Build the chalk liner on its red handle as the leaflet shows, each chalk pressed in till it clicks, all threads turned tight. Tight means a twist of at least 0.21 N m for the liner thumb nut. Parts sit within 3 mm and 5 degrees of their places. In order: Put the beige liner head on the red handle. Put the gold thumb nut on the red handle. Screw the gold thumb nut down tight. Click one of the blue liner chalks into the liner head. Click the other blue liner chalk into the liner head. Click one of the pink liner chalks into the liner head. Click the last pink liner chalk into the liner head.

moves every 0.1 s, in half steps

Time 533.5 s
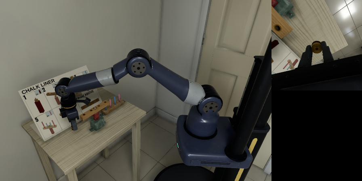C532 R424667436500600500551500414026e505579439

R518452531500412500500
R523462539500412500500
R527476547498412499500
R530486555498412499500
R533494558501412498500
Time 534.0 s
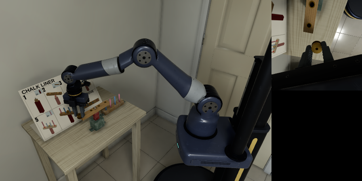C532 R431657448500600499599500487026e511571444

R536496561500412500500
R536498561500412500500
R536498561500412500500
R534498556500416500500
R531498553500422500500
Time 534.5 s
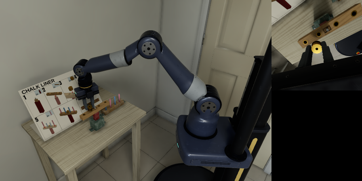C532 R440657464500600500577500564026e517565452

R523498539500442500500
R516498525500462500500
R508498512500482500500
hold
hold
